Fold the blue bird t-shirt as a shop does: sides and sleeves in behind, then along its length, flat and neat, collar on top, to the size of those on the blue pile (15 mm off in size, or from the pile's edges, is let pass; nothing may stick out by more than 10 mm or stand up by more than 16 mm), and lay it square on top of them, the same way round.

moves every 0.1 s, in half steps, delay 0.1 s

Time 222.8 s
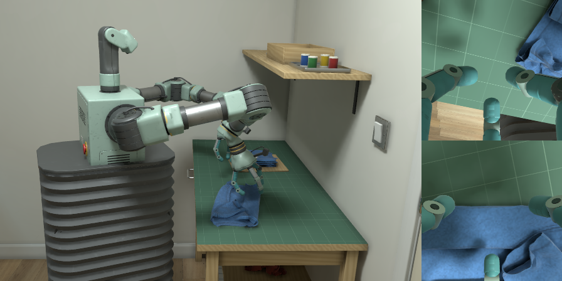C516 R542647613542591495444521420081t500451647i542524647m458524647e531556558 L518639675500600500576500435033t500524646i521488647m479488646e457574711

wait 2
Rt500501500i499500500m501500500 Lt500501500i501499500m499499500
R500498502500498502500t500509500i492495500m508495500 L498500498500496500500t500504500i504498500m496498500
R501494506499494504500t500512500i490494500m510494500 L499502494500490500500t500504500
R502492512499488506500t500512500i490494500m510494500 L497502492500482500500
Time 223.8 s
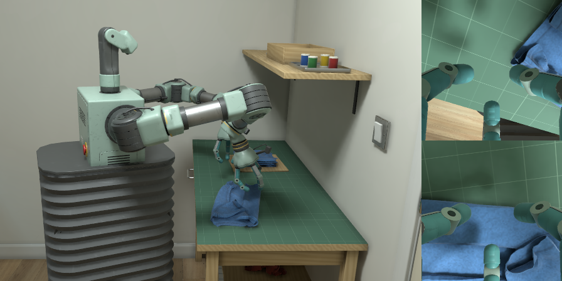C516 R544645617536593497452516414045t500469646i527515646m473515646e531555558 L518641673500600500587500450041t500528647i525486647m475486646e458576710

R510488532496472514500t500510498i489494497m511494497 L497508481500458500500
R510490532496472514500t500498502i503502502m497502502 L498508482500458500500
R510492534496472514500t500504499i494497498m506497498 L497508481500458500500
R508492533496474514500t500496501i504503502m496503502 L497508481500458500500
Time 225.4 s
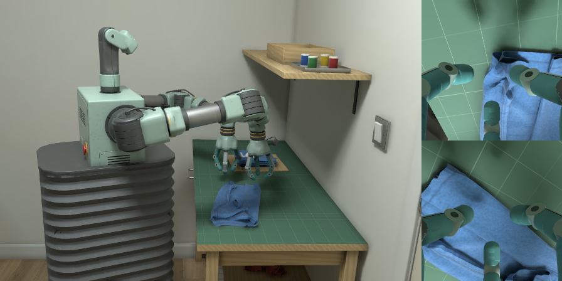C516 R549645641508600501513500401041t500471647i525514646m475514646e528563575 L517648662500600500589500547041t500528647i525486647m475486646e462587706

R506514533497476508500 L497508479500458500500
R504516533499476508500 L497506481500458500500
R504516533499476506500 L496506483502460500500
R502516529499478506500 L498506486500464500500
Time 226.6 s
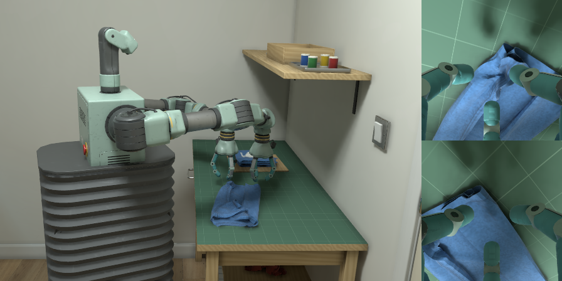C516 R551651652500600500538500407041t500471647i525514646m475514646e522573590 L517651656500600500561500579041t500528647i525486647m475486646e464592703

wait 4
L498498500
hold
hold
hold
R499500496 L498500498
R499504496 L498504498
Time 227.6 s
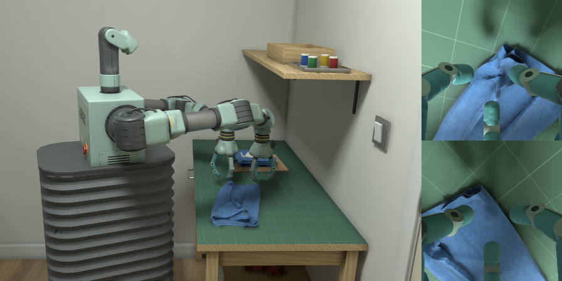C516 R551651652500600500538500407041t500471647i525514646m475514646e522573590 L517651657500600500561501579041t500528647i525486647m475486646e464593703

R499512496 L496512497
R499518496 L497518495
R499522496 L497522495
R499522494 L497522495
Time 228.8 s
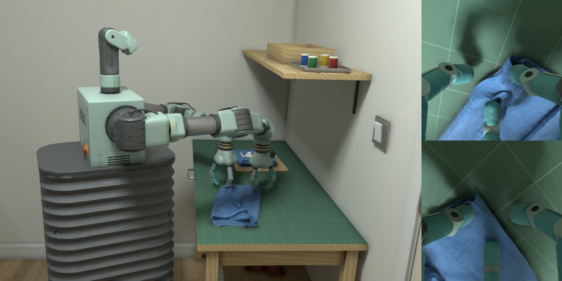C516 R551661651500600500538500407041t500471647i525514646m475514646e522580590 L516661656500600500561500579041t500528647i525486647m475486646e463600702

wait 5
R497498495
hold
hold
hold
hold
R496498497 L498500498
R496500497 L498502498
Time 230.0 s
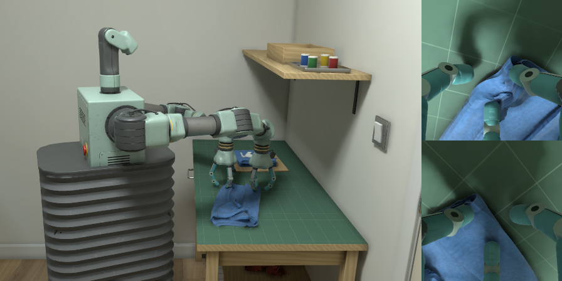C516 R551661651500600500538500407041t500471647i525514646m476514646e522580590 L516661656500600500561500579041t500528647i525486647m475486646e463600702

R496502497 L498504498
R499502496 L498504498
R499502496
R499502496 L498502498
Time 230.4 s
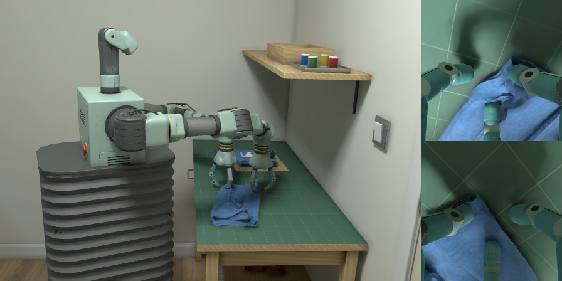C516 R551662651500600500538500407041t500471647i525514646m476514646e522580590 L516662656500600500561500579041t500528646i525486647m476486646e463601702

R497504495 Lm499499501
L498502498
Lt500501500
L498504498
L498504498502500500500
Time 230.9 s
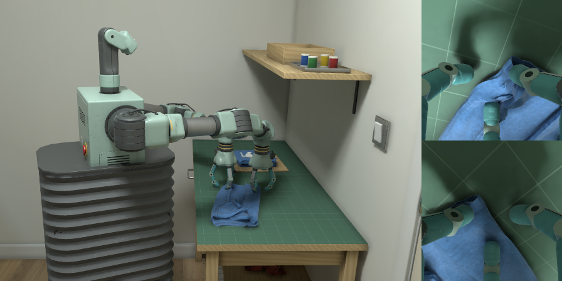C516 R551662651500600500538500407041t500471647i525514646m476514646e522581590 L516662656500600499561500579041t500529646i525486647m476486646e462601702

Lm498499501
Rm499501501
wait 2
R496502497t500505500i496498500m504498500 Lt500496501i496502500m503502501
R496504497m504497500 Lt500496500
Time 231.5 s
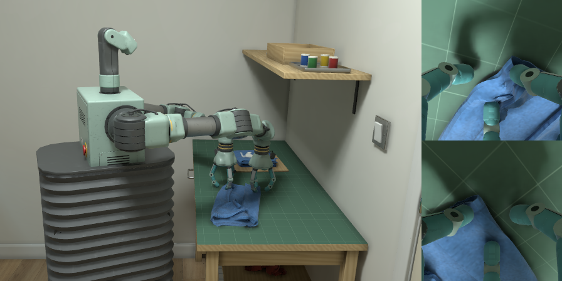C516 R551662651500600500538500407040t500472647i524514646m476514647e522581590 L516662656500600500561500579040t500528646i524486647m476486646e463601702

R494504497t500505500i496498500m504497500 L500502498t500495500i496502500m504502500
Rt500505500i496497500m504497500 Lt500495500i495503500m504503500
Rt500505500i496497500m504497500 L500504500t500495500m504503500
R494504497t500505500i496497500m504497500 L500504500t500495500i496503500m504503500
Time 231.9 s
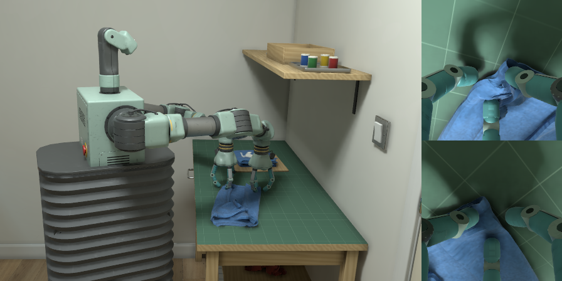C516 R551662651500600500538500407027t500479646i519511647m481511647e522581590 L516662655500600500561500579028t500522647i519489647m481488646e463601702

Rt500504500i496498500m504497500 L500504500t500495500i495503500m504503500
R494502497t500504500i496498500m504497500 L502502500t500495500m504503500
R495502495t500504500i496498500m504497500 Lt500495500i495502500
R495504495t500504500i496498500m504497500 L500504498t500494500i495503500m503503501
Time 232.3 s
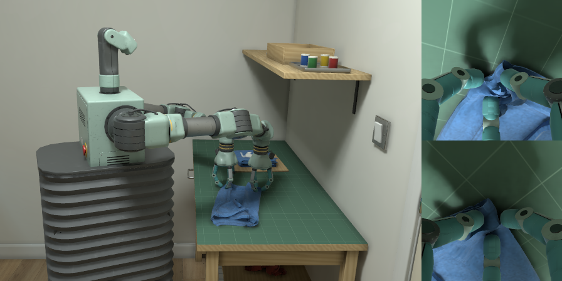C516 R550662651500600500538500407019t500484646i515509647m485509647e522581590 L517662656500600500561500579019t500517647i514492647m485490646e463601701

R495504495t500504500i496498500m505497500 L500504498t500494500i495503500m503503501
R494504497t500504500i496497500m505497500 L500504498t500494499i495503499m504503500
Rt500504500i495497500m505497500 L502504500t500494500i495503500m505504500
R496504499t500505500i495497500m505496499 Lt500494500i495503500
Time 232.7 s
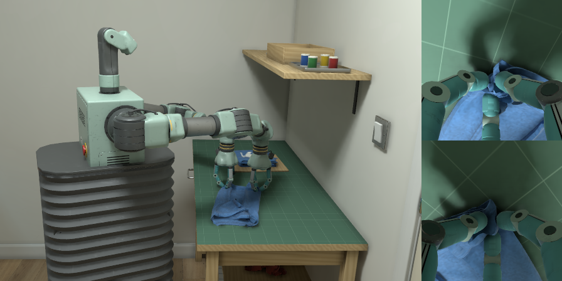C516 R550662651500600500538500407011t500487647i511506647m488508647e522580590 L517662655500600500561500579009t500511647i510494647m488492647e464601701

R494504497t500505500i495497499m505496499 L502504500t500494500i495503500m500501500
R494504497t500503500i494497499m505496499 Lt500493499i493504499
Rt500500499i494496499m505496499 L500504500t500498498i493505498
R496504497m501498499 Lt500495498i495504497m502503499
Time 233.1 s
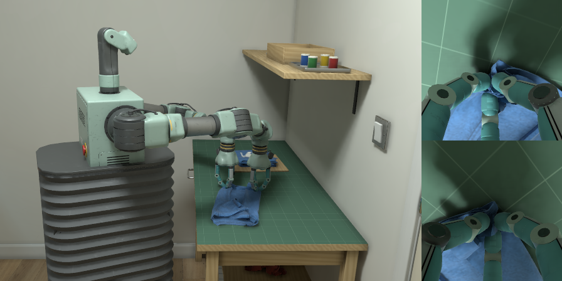C516 R549662651500600500538500407006t500489647i509505648m491507648e522580590 L518662656500600500561500579006t500509648i507494649m488491647e464600701

Rt500507497i491495495m508494495 Lt500486493i484511489m514511492
Rt500517492i480489485m520488486 Lt500477487i474516479m525516483
Rt500525485i471484474m530482475 L498502498t500472481i468520470m531520475
Rt500526483i468482471m532481472 L498502498
Rm531480473
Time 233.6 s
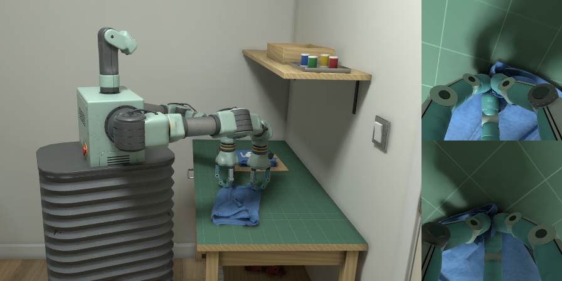C516 R549662651500600500538500407003t500491646i507505647m492507647e522580590 L518662655500600500561500579003t500507647i506495648m490492646e464600701

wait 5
R496498497 L498498498
R497492495 L496492497
R499482496500500502500 L497482495498500498500
R499472494502500502500 L495474493
R497462492501500504500 L495464491499500496500
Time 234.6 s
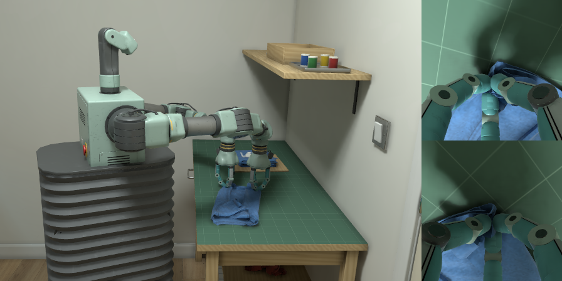C516 R549660651499600500538500407003t500491646i507505647m492507647e522579589 L518660655501600499561500579002t500507647i506495648m490492646e464600701

R496454487 L493456489501500496500
R496452483501500504500 L494452485501500496500
R498450482501500504500 L494450483501500496500
R497450477 L495450479499500496500
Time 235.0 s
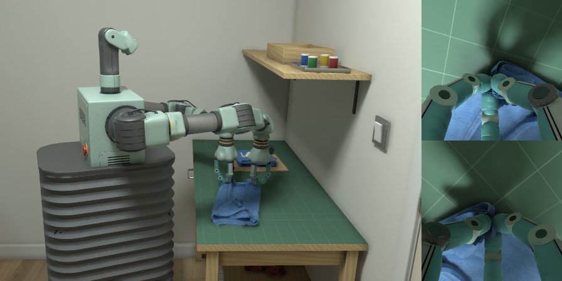C516 R549654649497600501538502407003t500491646i507505647m492507647e524573586 L517654654503600500561499579002t500507647i506495648m490492646e464596702

R496448473499500504500 L493448475
R494448469 L492448471
R493448465499500504500 L490448466500500498500
R493452461501500504500 L491452462501500496500
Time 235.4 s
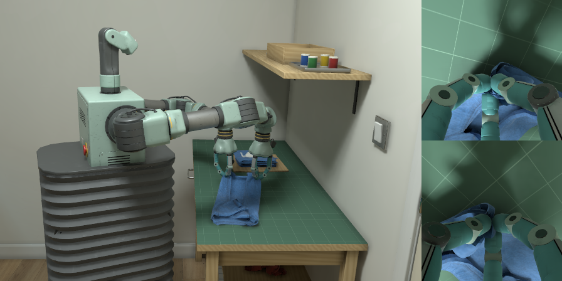C516 R549645645495600500538502407003t500491646i507505647m492507647e526567580 L516645650505600499561498579002t500507647i506495648m490492646e466591701

R492456458 L491456460
R492462458502500502500 L492462458
R492466456 L492466458502500498500
R492470455504500501500 L492470456
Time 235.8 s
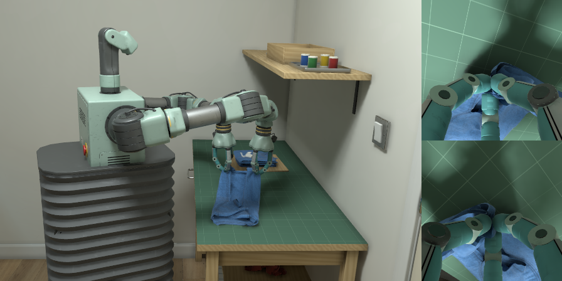C516 R548638638494600501538504407003t500491646i507505647m492507647e528561572 L515638643506600499561497579002t500507647i506495648m490492646e469587698

R490472452 L492472455504500499500
R491474450504500501500 L491474450504500499500
R489476450504500501500 L491476448
R490482452504500501500 L490482452504500501500
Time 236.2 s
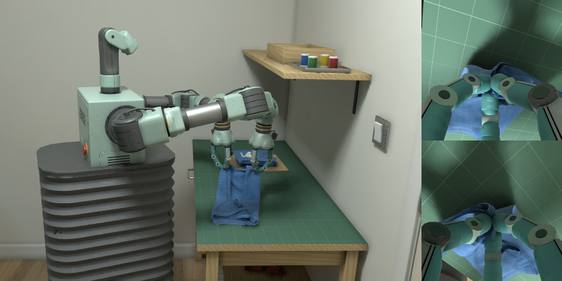C516 R546634631494600504538506408003t500491646i507505647m492507647e531557561 L514634635507600502561494579002t500507647i506495648m490492646e474584693

R492486458 L492486458504500501500
R492490469502500500500 L494490469
R493492477502500500500 L495492477
R494494487 L496496487
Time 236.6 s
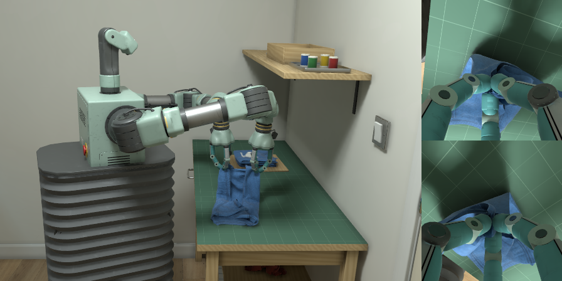C516 R545632623493600506538508408003t500491646i507505647m492507647e531555554 L513632628507600504561493579002t500507647i506495648m490492646e477582688

R497496494
L496498497
hold
hold
hold
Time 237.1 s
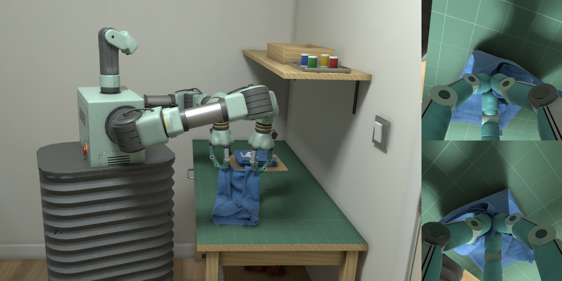C516 R545632622493600506538508408003t500491646i507505647m492507647e532555553 L513632627507600504561493579002t500507647i506495648m490492646e477582687

hold
R498498502500500498500 L496498501
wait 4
R497498494502500500500 L497498494502500498500
R494498485 L496498485
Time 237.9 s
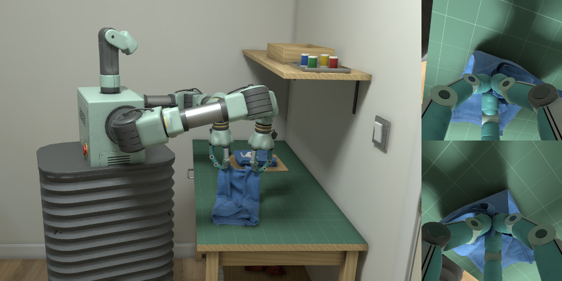C516 R545632623494600506538508408003t500491646i507505647m492507647e532555553 L512632627507600504561493579002t500507647i506495648m490492646e477582687

R493502475504500501500 L493500475504500499500
R493504465506500499500 L493502465506500499500
R492508456506500499500 L492508456508500499500
R491510450508500499500 L493510451508500499500
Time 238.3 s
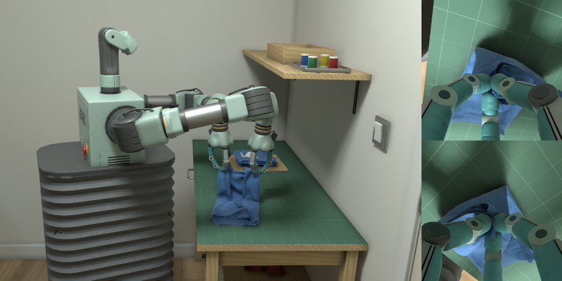C516 R545633619494599509538510408003t500491646i507505647m492507647e532556546 L512632623508599506561490578002t500507647i506495648m490492646e480581682

R491512448508500499500i469482472 L491514448508500499500
R491516448508500499500 L491514448508500499500
R491518450508500499500 L491518450508500499500
R490522452508500499500 L490520452506500497500
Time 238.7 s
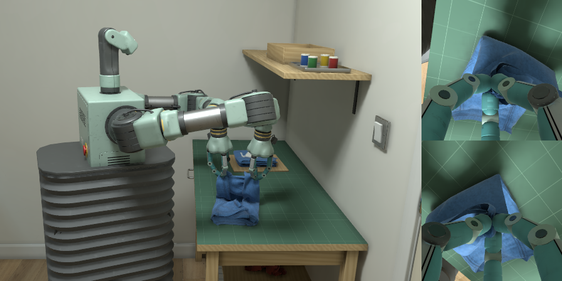C516 R544635610495599514538515409003t500491646i507505647m492507647e532558534 L511635614508599512561486578002t500507647i506495648m490492646e484582673

R490524454508500499500 L490524454506500497500
R490528454506500499500 L492528456506500499500e515508448
R492532456506500499500 L492532456506500499500e513510451
R494534459506500499500 L492534458506500499500
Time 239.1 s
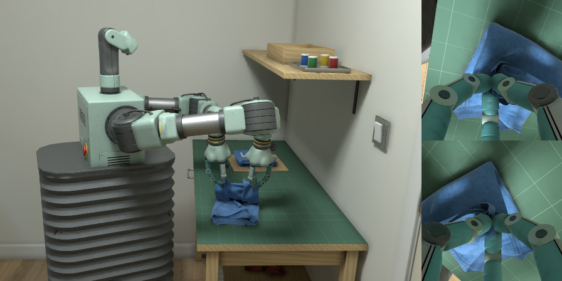C516 R542640602495598518538519409003t500491646i507505647m492507647e532562524 L510640606509598516561482577002t500507647i506495648m490492646e487583664

R493534463506500499500 L493534463506500499500
R492534467506500499500 L494534467506500499500
R494532471505500497500 L494534471506500501500
R493532475505502497500 L495532475
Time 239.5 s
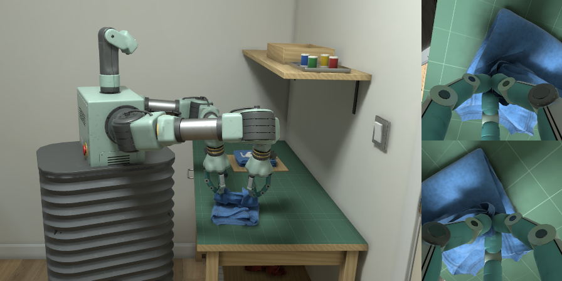C516 R542646596496597522538522410003t500491646i507505647m492507647e531566517 L509646600509598520561479576002t500507647i506495648m490493646e488586656

R495530479 L495530479504500501500
R496526483504500499500 L496526483504500501500
R496520487502500498500 L496520487
R497514492 L497514492
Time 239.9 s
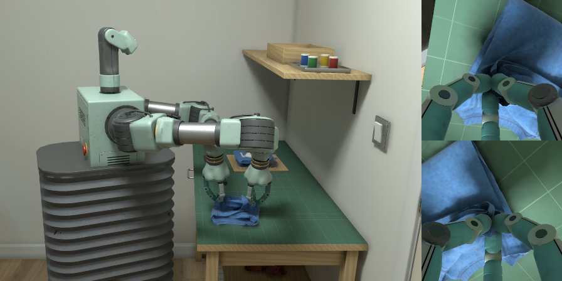C516 R541652592497597524538524411003t500491646i507505647m492507647e530570513 L509652596509597523561477576002t500507647i506495648m490493646e489589651

R497506495
hold
hold
hold
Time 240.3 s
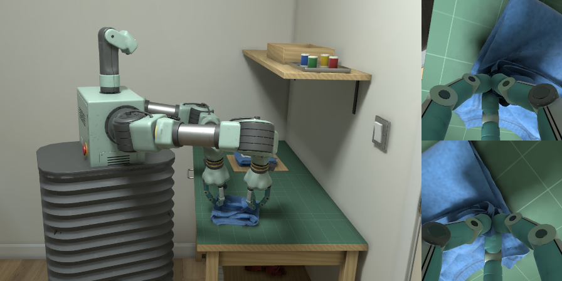C516 R541653591498597524538523410003t500491646i507505647m492506647e530570512 L509653595509597523561477576002t500507647i506495648m490493646e489589650

hold
Rt500520487i474484477m526483478 Lt500478485i473517476m525516480
R498498500t500499497i495497492m505495493 L496498499t500501495i495504491m505505493
R496498499498500500500t500479501i522512500m479510500 Lt500527500i523488499m480490500
R496498497t500466501i531518500m470516500 L496500497498500502500t500532500i529484500m471484501
R496498497496500499500t500466501i534520501m467519501 L498500498496500501500t500530501i536479502m469482502
R498498498496500499500t500480500i519511500m481511500 L498498498t500518500i521488501m482490501
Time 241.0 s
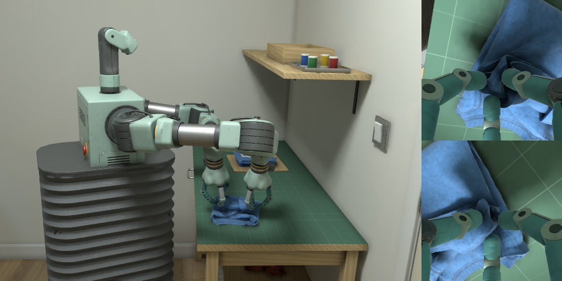C516 R541654591498597524538523410048t500467647i527515647m473516647e530570513 L508653595508597522561478576047t500533647i525486647m472484646e489590651

R498498500494500499500t500494500i507504500m493504500 L498496500494500499500i509495500m494497500
R498496502494500501500 L496496501494500499500e498502514
R498494502492500501500 L496496501492500501500t500501500e498500518
R498492502490500501500 L496494501490500501500e500494518
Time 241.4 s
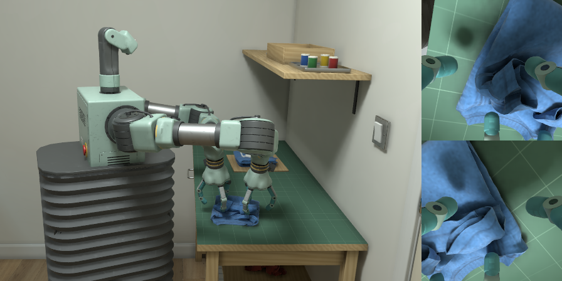C516 R541654590498598520538520410075t500455647i540522647m461523647e530569515 L509653595508598519561480577075t500545647i540477647m461477647e488590652

R498490502488500500500 L496490501488500502500
R498488502488500502500 L498488502488500502500
R497486504488500502500 L497486504488500502500
R499486504488500502500e507482535 L497488504488500502500
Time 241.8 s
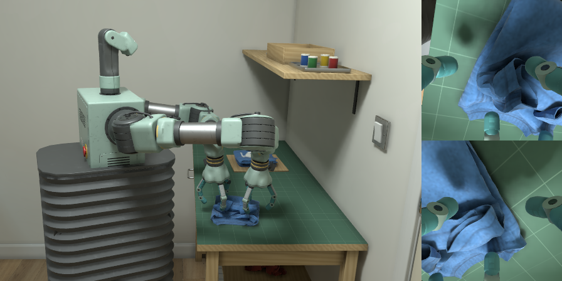C516 R541652590496599513538513408074t500455647i539522647m461523647e531567519 L508652595507599511561487578074t500545647i539477647m461478647e488590656

R499488504486500500500e507480537 L497490504486500502500
R499488504486500500500e507482539 L497488504486500502500
R499488504486500500500e505484535 L497490506486500502500
R499488506486500500500 L497488508488500502500
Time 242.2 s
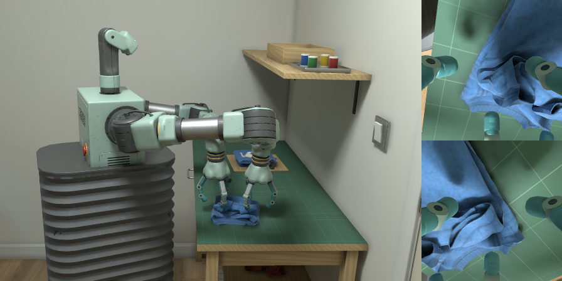C516 R542651591496600506538507408074t500455647i539522647m461523647e532564524 L508651595505600504561493579074t500545647i539477647m461478647e487592661

R499488508486500500500 L497488508486500502500
R499488510486500500500 L497488510486500502500
R499486510486500502500 L496488512486500502500
R500486512486500502500 L496488512487500504500
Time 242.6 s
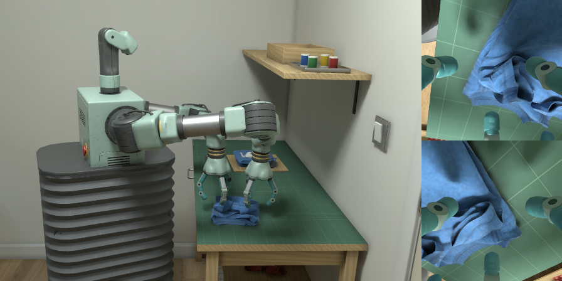C516 R542649592495600497538499407074t500455647i539522647m461523647e533561531 L508649596504600495562502579074t500545647i539477647m461478647e485595666

R500486512486500500500 L496486512487500504500
R501488510488500500500 L498488512488500502500
R499490508490500501500 L499488510490500501500
R499492506492500501500 L497492508492500501500
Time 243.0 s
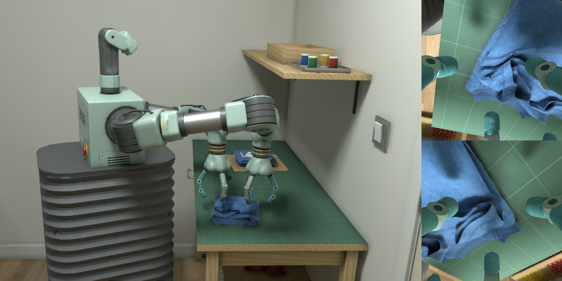C516 R543647593495599490538492408074t500455647i539522647m461523647e533559537 L508647598502599488562508578074t500545647i539477647m461478647e483596671

hold
hold
R498496502
hold
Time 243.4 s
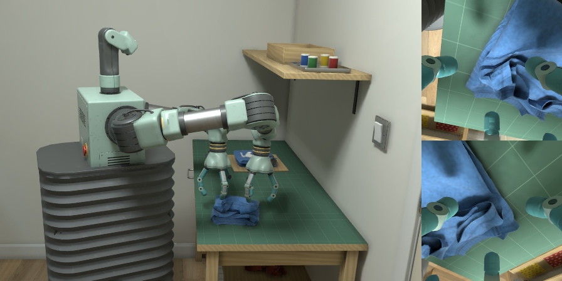C516 R543647593494599487538490408074t500455647i539522647m461523647e533558539 L508647598501599486561510578074t500545647i539477647m461478647e482597672

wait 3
R498496502
hold
hold
R497498504498500500500 L497498504498500500500
R497502506496500499500 L497500506496500501500
R499504508492500499500 L499504510494500503500
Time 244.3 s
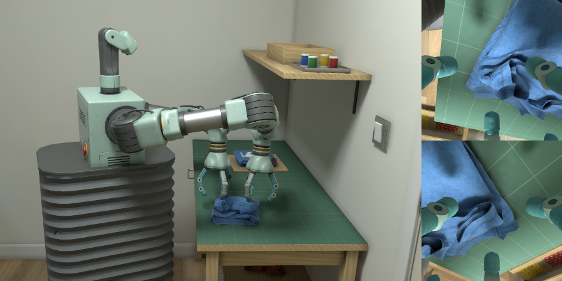C516 R543647594494599486538489408074t500455647i539522647m461523647e533558540 L508647599501599484561512578074t500545647i539477647m461478647e482597672

R499508510490500499500 L498508512491500505500
R501508510488498496500 L498510512489500505500
R499510508486498496500 L499510508487500504500
R499510506486498498500 L499510506487500504500
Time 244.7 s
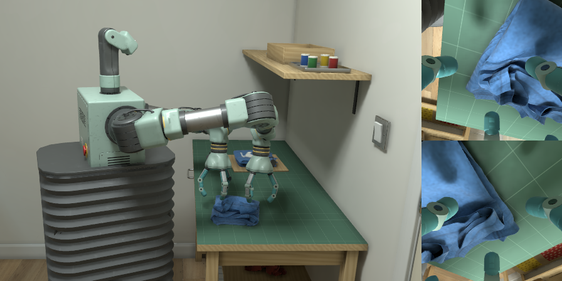C516 R543649595496598480538483409074t500455647i539522647m461523647e533559546 L508649600499598479561518577074t500545647i539477647m461478647e480601675

R497510504486500498500 L497510504487500504500
R496510499488500500500 L496510499489502505500
R497510494490500499500 L497510494490502503500
R495508489492500501500 L497508490492500501500
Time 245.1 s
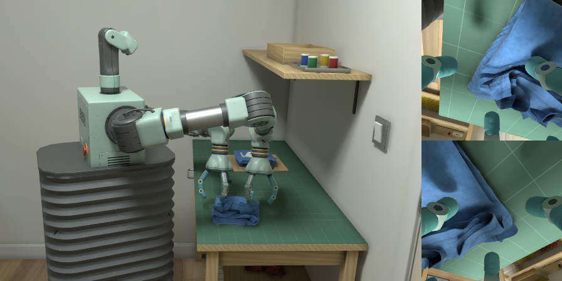C516 R543651595496596472538476411074t500455647i539522647m461523647e533560551 L508651600496596472561524575074t500545647i539477647m461478647e478605677

R496506485494500501500 L496508485494500501500
R494502483 L494504483496500499500
R495500481498500500500 L495500481
R495498477 L493498479
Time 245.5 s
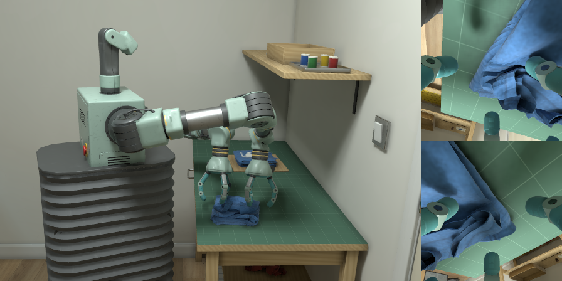C516 R543652592496595470539474412074t500455647i539522647m461523647e533560551 L508652597496595469561527575074t500545647i539477647m461478647e478607676

R495498475 L493498475
R494498473 L494500473
R494498473 L494498473
R493498475 L493498475
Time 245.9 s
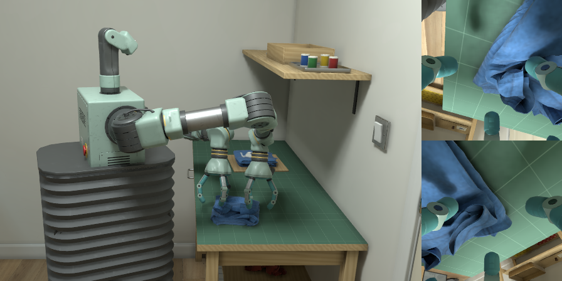C516 R542652588496595470538474411074t500455647i539522647m461523647e533559546 L507652593496595470561527575074t500545647i539477647m461478647e479608673

R493498475 L493496475
R493498477 L495498477
R493496475e501506476 L495496477
R493496477e502510474 L495498477
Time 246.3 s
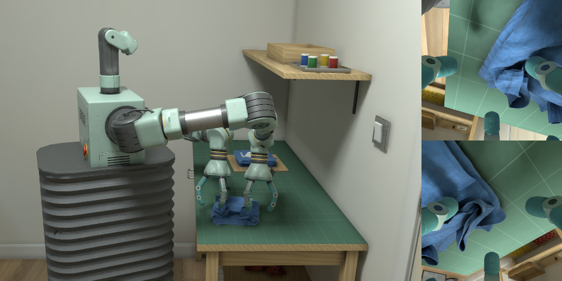C516 R542652584496595470538474412074t500455647i539522647m461523647e533559542 L506652588496595470561527575074t500545647i539477647m461478647e480608669

R493496477e502514472 L493496477
R493498477e501512476 L493498477
R495496477 L493496477
R495496477 L495496479
